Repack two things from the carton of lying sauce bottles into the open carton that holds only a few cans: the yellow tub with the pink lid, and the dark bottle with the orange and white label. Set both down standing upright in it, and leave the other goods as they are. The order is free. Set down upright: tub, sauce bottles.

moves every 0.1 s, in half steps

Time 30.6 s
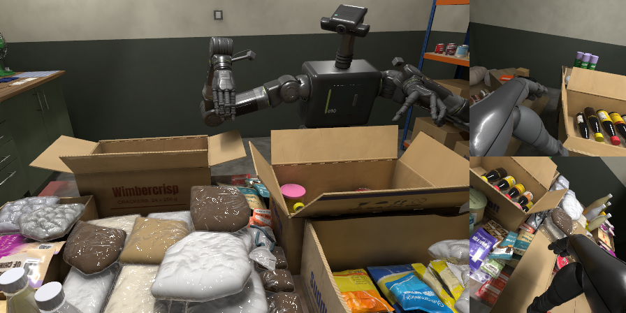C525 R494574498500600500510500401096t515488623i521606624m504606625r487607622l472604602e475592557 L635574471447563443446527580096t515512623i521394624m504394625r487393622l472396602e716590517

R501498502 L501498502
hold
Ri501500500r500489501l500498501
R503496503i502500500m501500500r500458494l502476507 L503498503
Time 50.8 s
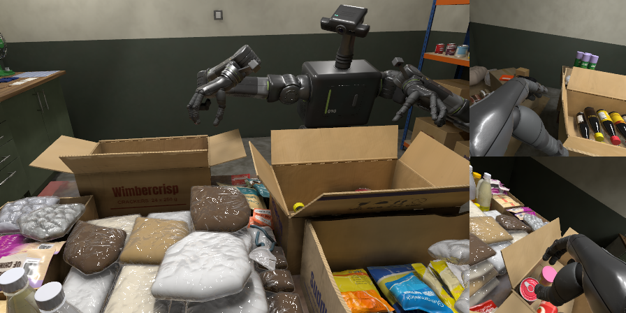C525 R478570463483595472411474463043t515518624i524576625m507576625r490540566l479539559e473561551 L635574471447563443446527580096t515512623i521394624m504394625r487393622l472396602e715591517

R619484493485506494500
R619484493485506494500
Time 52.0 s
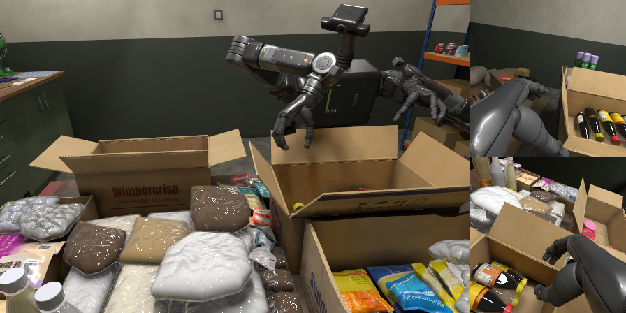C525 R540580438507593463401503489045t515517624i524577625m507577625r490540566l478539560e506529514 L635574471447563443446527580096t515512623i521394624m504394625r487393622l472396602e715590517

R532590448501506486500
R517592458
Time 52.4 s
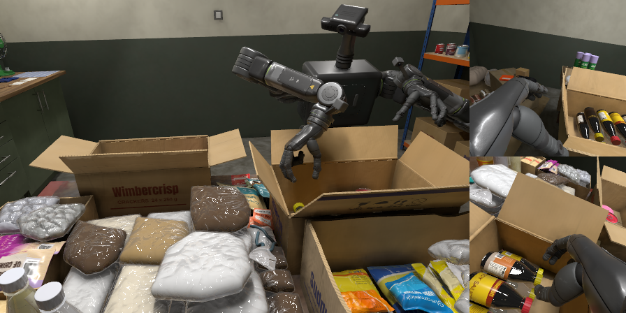C525 R544600427511593464401509492045t515517624i524577625m507577625r490540566l478539560e512537504 L635574471447563443446527580096t515512623i521394624m504394625r487393622l472396602e715590517

R499556483
R500538487
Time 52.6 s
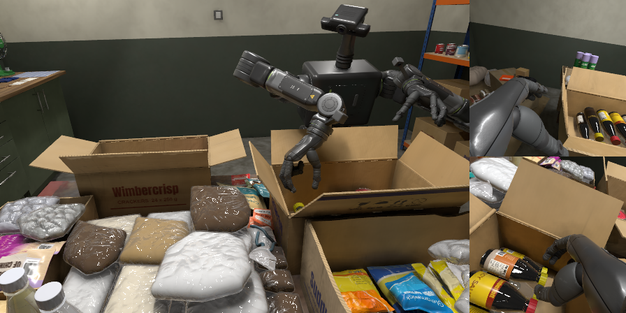C525 R544606426512593464401509491045t515517624i524577625m507577625r490540566l478539560e513540502 L635574471447563443446527580096t515512623i521394624m504394625r487393622l472396602e715590517

R501520494
hold
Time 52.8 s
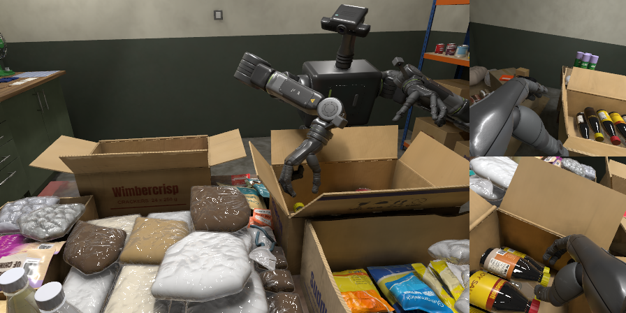C525 R544608425511593464401509491045t515517624i524577625m507577625r490540566l478539560e513541501 L635574471447563443446527580096t515512623i521394624m504394625r487393622l472396602e715590517

hold
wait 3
R498498501
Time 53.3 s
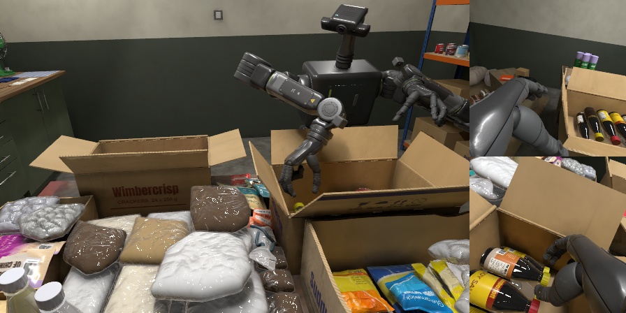C525 R544608425512593464401509491045t515517624i524577625m507577625r490540566l478539560e513541501 L635574471447563443446527580096t515512623i521394624m504394625r487393622l472396602e715590517

hold
hold
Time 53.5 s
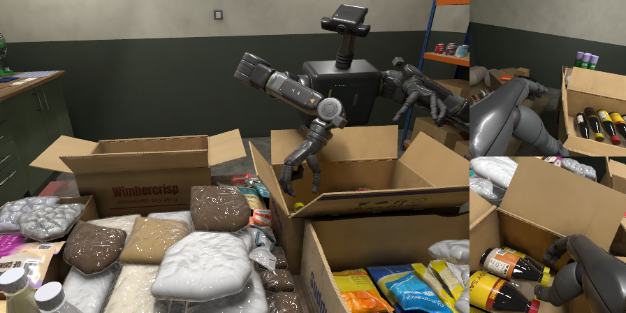C525 R544608425512593464401509491045t515517624i524577625m507577625r490540566l478539560e513541501 L635574471447563443446527580096t515512623i521394624m504394625r487393622l472396602e715590517

hold
R499510493
R498524481502500499500
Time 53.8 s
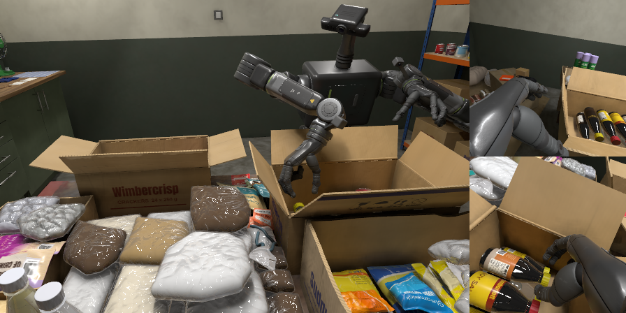C525 R544608424512592464401509491045t515517624i524577625m507577625r490540566l478539560e513542501 L635574471447563443446527580096t515512623i521394624m504394625r487393622l472396602e715590517

R497536471502498499500
R499540467
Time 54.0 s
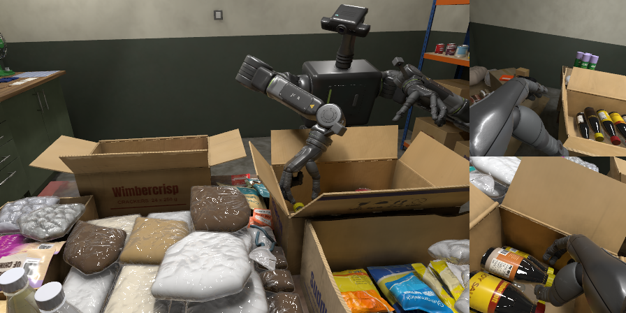C525 R543611422512593465401510491045t515517624i524577625m507577625r490540566l478539560e515544499 L635574471447563443446527580096t515512623i521394624m504394625r487393622l472396602e715590517

R500542474
R500538487e509530485
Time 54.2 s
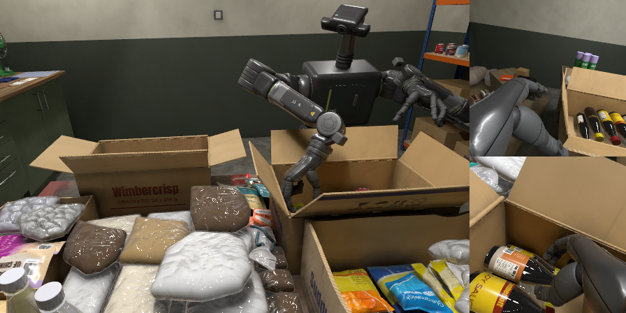C525 R543617418512593465401510491045t515517624i524577625m507577625r490540566l478539560e517546497 L635574471447563443446527580096t515512623i521394624m504394625r487393622l472396602e715590517

R499534496
R499528498
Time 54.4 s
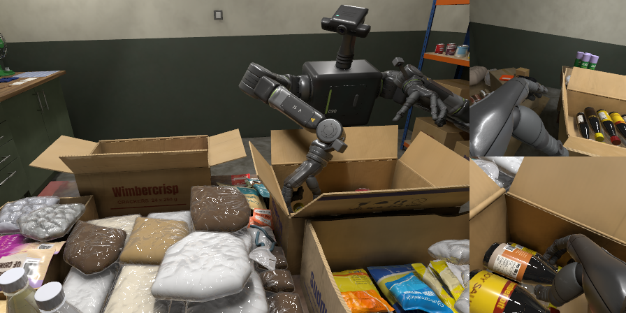C525 R543621417512593465401510490045t515517624i524577625m507576625r490540566l478539560e517549496 L635574471447563443446527580096t515512623i521394624m504394625r487393622l472396602e715590516

R500514500
hold
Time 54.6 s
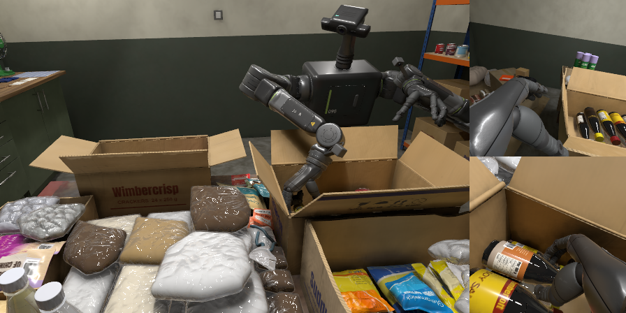C525 R543623417512593465401509491044t515517624i524577625m507576625r490540566l478539560e517550495 L635574471447563443446527580096t515512623i521394624m504394625r487393622l472396602e715590516

Rm500501501
hold
R500498503
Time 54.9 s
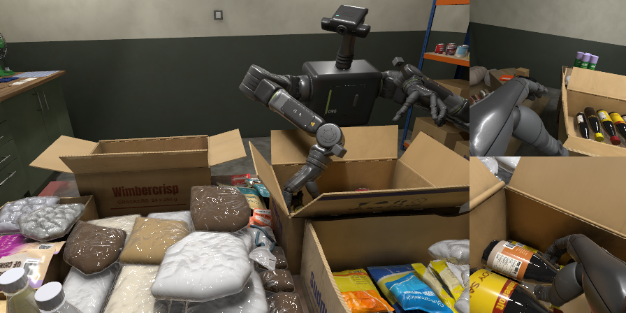C525 R543623417512593465401510491045t515517624i524577625m507577626r490540566l478539560e517550495 L635574471447563443446527580096t515512623i521394624m504394625r487393622l472396602e715590516

hold
Rm499500500
Rt500502500i500499500m499497500
Rt500505500i500496500m500494499
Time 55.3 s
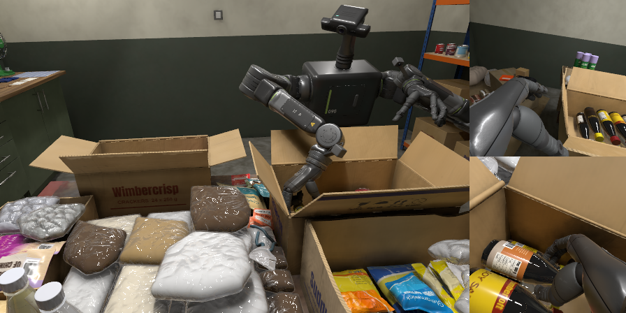C525 R543623417512593465401510491045t515517624i524577625m506577626r490540566l478539560e517550496 L635574471447563443446527580096t515512623i521394624m504394625r487393622l472396602e715590516

R500496500
Rt500499500i500496500m500494500
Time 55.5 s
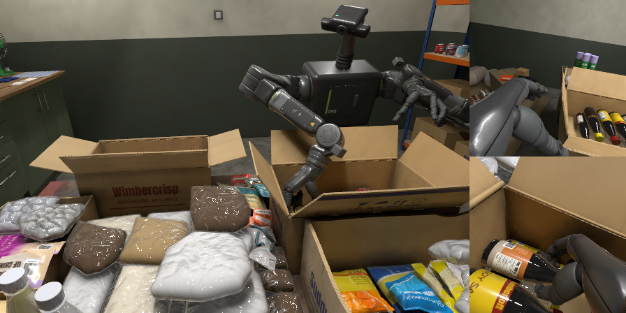C525 R543623417512593465401510491039t515520624i524575625m506572625r490540566l478539560e517550496 L635574471447563443446527580096t515512623i521394624m504394625r487393622l472396602e715590516

R501496502t500498500i500501500m500495500
Rm500495500
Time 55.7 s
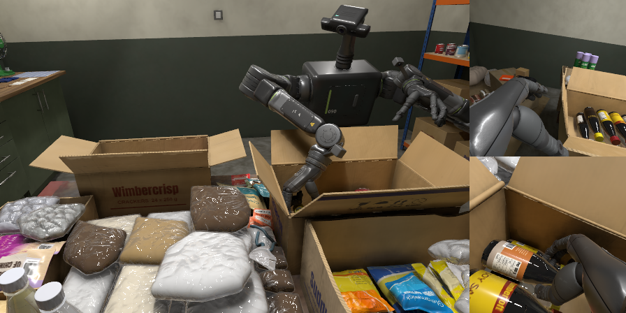C525 R543623417512593465401510491039t515518624i524574625m506570626r490540566l478539560e517550496 L635574471447563443446527580096t515512623i521394624m504394625r487393622l472396602e715590516

Rt501506499i500498500m500499499
Rt501515498i500493499m500496498r500500497l501501498
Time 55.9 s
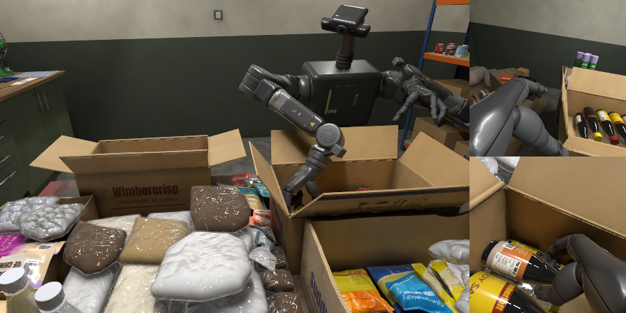C525 R543623417512593465401510491039t515518624i524575625m506569626r490540566l478539560e517550496 L635574471447563443446527580096t515512623i521394624m504394625r487393622l472396602e715590516

Rt501516497i499492499m500495497
Rt501517497i499491499m500492497r500500497l501501497
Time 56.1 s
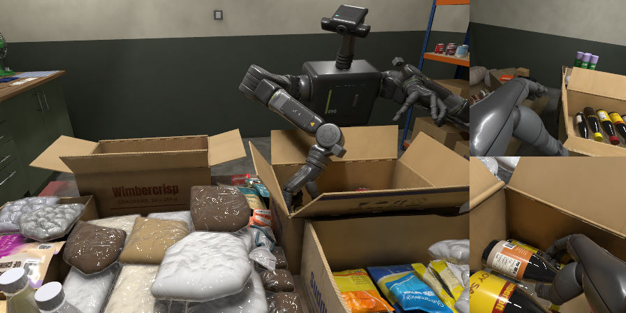C525 R543623417512593465401510490036t515521624i524574625m506569625r490540564l479540558e517550496 L635574471447563443446527580096t515512623i521394624m504394625r487393622l472396602e715590516

Rt502519496i499490498m500490497r500500497
R498494501t502521495i499489498m499489496l500500498
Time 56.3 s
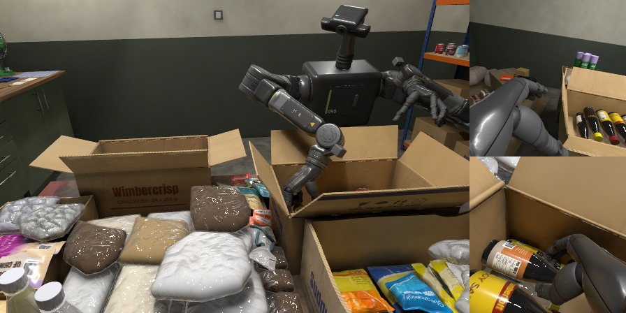C525 R543623417512593465401510490036t515521624i523574625m506569625r490540563l479540557e517550496 L635574471447563443446527580096t515512623i521394624m504394625r487393622l472396602e715590516

R498494501497502500500t502523494i499487497m499487496r500500497l500500498
R498494501497504500500r500500497l500500498
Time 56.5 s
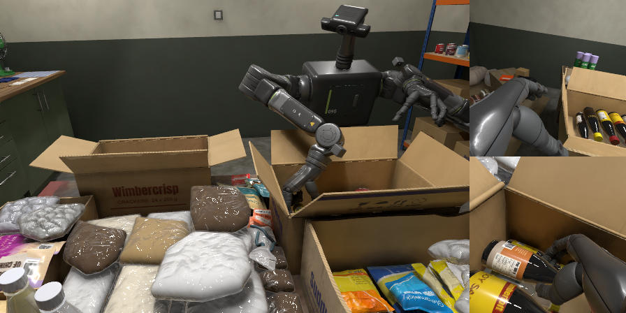C525 R543623417512592464401510491035t514521624i524573625m506569625r490540561l479540555e517550496 L635574471447563443446527580096t515512623i521394624m504394625r487393622l472396602e715590516

R500494503497504500500t503524494i499487497l500501498
R500492503496504501500t504525493r500501497l500501498
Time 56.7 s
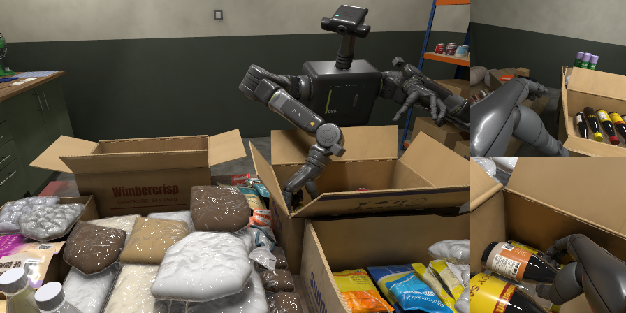C525 R543623417512592463401510492035t514521624i524572625m506568625r490540559l479540554e517550496 L635574471447563443446527580096t515512623i521394624m504394625r487393622l472396602e715590516

R498492504494504499500t504526493l500501498
R498492504494504499500t504528492i498486497m500487495l500501498
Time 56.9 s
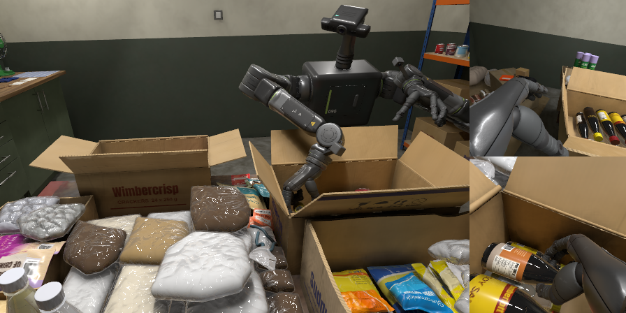C525 R543622417511591461401510493034t514521624i524572625m506568625r490541557l478541553e517550496 L635574471447563443446527580096t515512623i521394624m504394625r487393622l472396602e715590516

R500492503492504499500t505531490i498485496m500485494r500501499
R501490502492504499500i498484496
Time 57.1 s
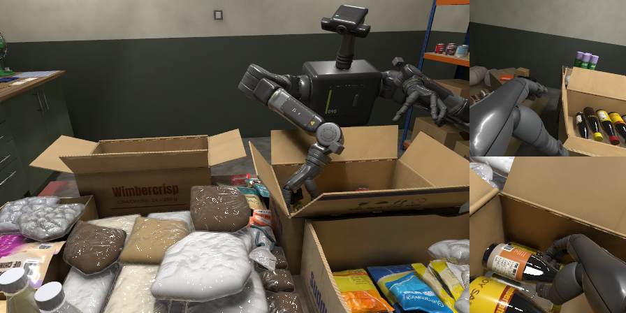C525 R543622417511590459401510494034t514521624i523572625m506568625r490541557l478542552e516550496 L635574471447563443446527580096t515512623i521394624m504394625r487393622l472396602e715590516

R501486502492504499500r500501499
R500480500493502501500t505531490r499501499
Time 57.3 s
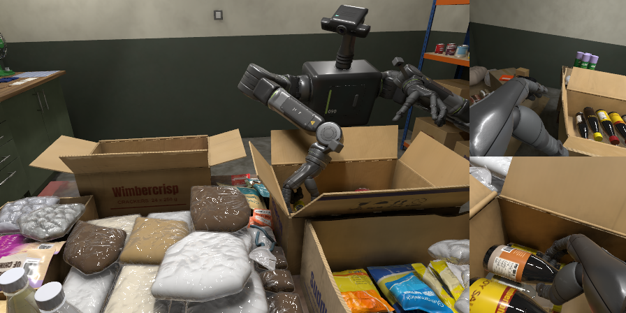C525 R543621417511590457401510495034t514521624i523572625m506568625r490542557l478542551e516549496 L635574471447563443446527580096t515512623i521394624m504394625r487393622l472396602e715590516

R500476500493500501500
R500468503
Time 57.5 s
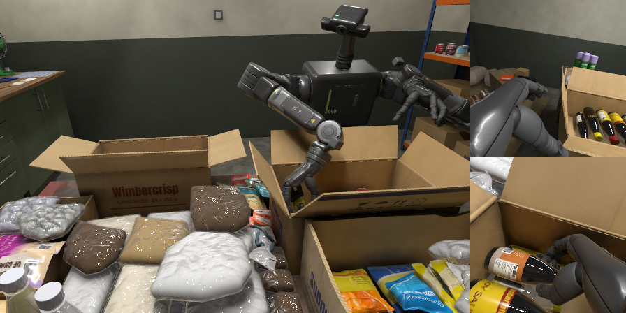C525 R543619417511589455401509495034t513521624i523572625m506568625r490542556l478542551e516548497 L635574471447563443446527580096t515512623i521394624m504394625r487393622l472396602e715590516

R502460506
R503452513
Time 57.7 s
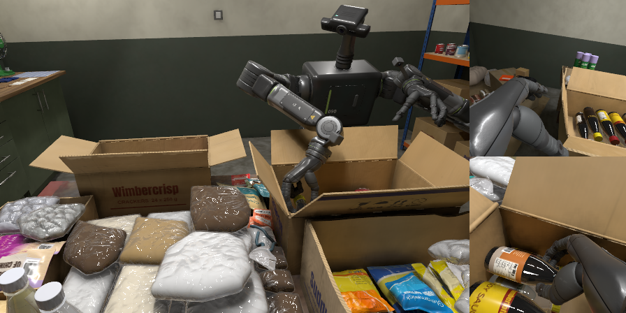C525 R543616418511588454401509495034t514521624i523572625m506568625r489542556l478542551e515547498 L635574471447563443446527580096t515512623i521394624m504394625r487393622l472396602e715590516

R504450520500498500500
R501462517
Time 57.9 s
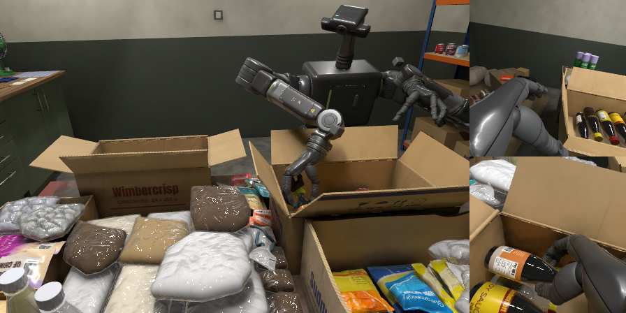C525 R543611419511588454401509495034t515521624i523572625m506568625r489542556l478542551e514544499 L635574471447563443446527580096t515512623i521394624m504394625r487393622l472396602e715590516

R502480512
hold
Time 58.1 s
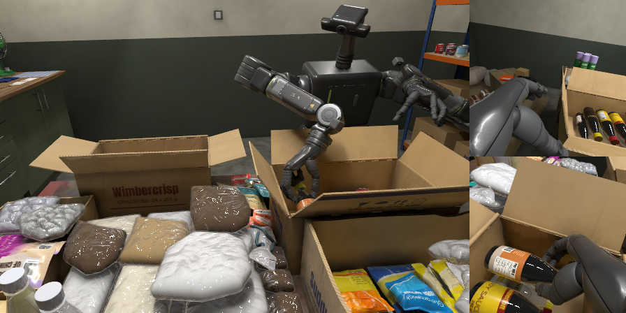C525 R543609420511588455401510494034t515521624i523572625m506568625r489542556l478542551e513543500 L635574471447563443446527580096t515512623i521394624m504394625r487393622l472396602e715590516

hold
hold
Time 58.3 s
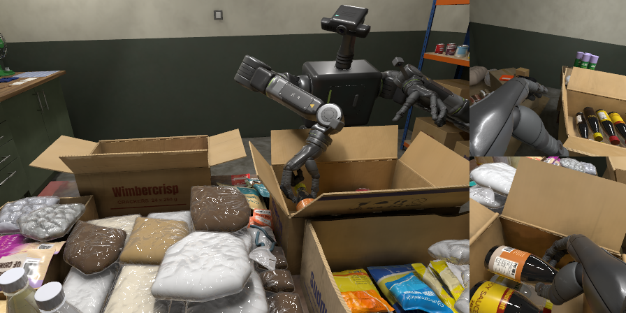C525 R543609420511588455401510494034t515521624i523572625m506568625r489542556l478542551e513543500 L635574471447563443446527580096t515512623i521394624m504394625r487393622l472396602e715590516

hold
hold
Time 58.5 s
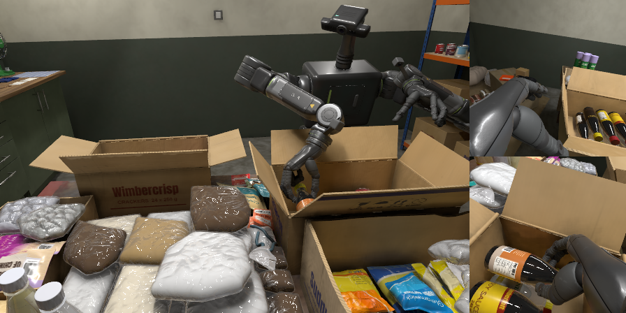C525 R543609420511588455401510494034t515521624i523572625m506568625r489542556l478542551e513543500 L635574471447563443446527580096t515512623i521394624m504394625r487393622l472396602e715590516

hold
hold
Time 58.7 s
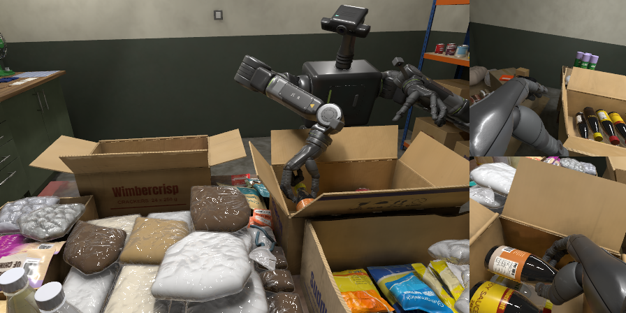C525 R543609420511588455401510494034t515521624i523572625m506568625r489542556l478542551e513543500 L635574471447563443446527580096t515512623i521394624m504394625r487393622l472396602e715590516

hold
R502476506
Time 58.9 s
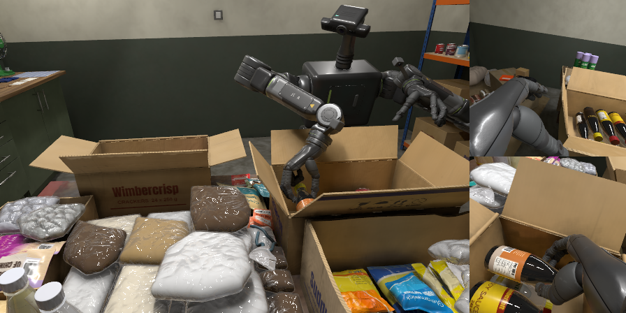C525 R543609420511588455401510494034t515521624i523572625m506568625r489542556l478542551e513543500 L635574471447563443446527580096t515512623i521394624m504394625r487393622l472396602e715590516

R503456510500498503500
R504430517501496504500
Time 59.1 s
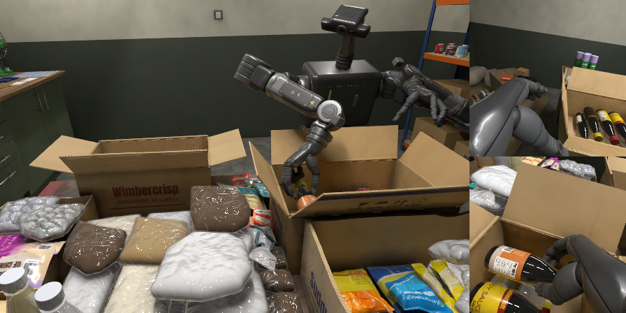C525 R543606421511589455401509494034t515521624i523572625m506568625r489542556l478542551e513541501 L635574471447563443446527580096t515512623i521394624m504394625r487393622l472396602e715590516

R503418523505494506500
R502404527509488511500
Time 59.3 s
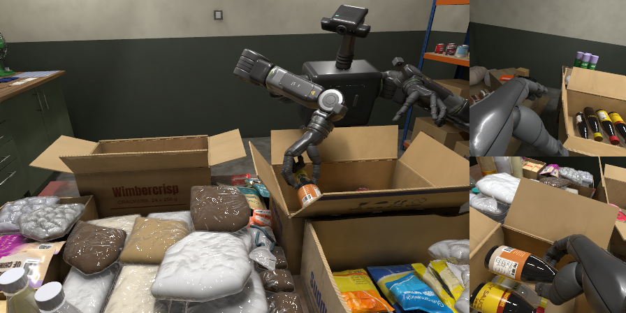C525 R543598423510590456401507492034t515521624i523572625m506568625r489542556l478542551e513538503 L635574471447563443446527580096t515512623i521394624m504394625r487393622l472396602e715590516

R499402527515482518500e501464520
R496412527519478523500e507464518
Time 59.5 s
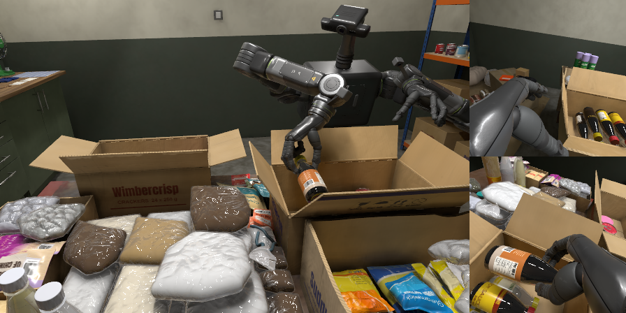C525 R543588426507592462401502486034t515521624i523572625m506568625r489542556l478542551e513533506 L635574471447563443446527580096t515512623i521394624m504394625r487393622l472396602e715590516

R492424525520476525500e508466516
R491434523519476526500
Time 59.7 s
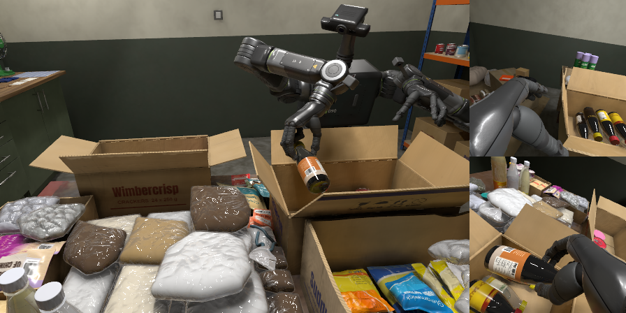C525 R542581429502595469403495478034t515521624i523572625m506568625r489542556l478542551e513530508 L635574471447563443446527580096t515512623i521394624m504394625r487393622l472396602e715590517

R491436523519476526500
R490436526519476526500
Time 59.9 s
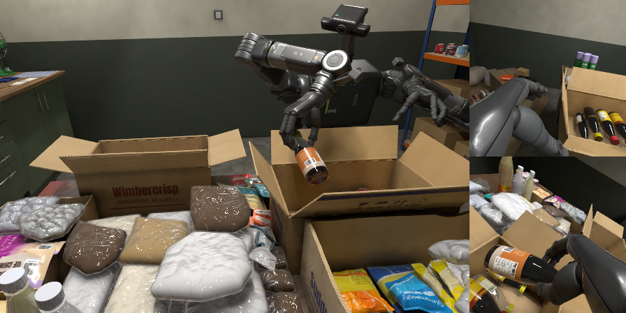C525 R541575431495597476406488469034t515521624i523572625m506568625r489542556l478542551e514527509 L635574471447563443446527580096t515512623i521394624m504394625r487393622l472396602e715590517

R486436533520476525500
R476438543520476525500
